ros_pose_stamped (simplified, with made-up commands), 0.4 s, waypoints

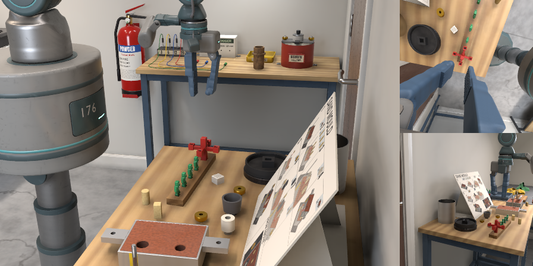R 411 109 205, 1 0 -100, -99 -11 0, 27. Camera 912 -981 582, -38 84 -38, 91 40 -3
pose: {position: {x: 0.4109, y: 0.1090, z: 0.2048}, orientation: {x: -0.744, y: 0.669, z: -0.003, w: 0.001}}
gripper: {position: 0.0270}

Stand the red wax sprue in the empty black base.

pose: {position: {x: 0.4149, y: 0.1094, z: 0.1058}, orientation: {x: -0.743, y: 0.669, z: -0.003, w: 0.001}}
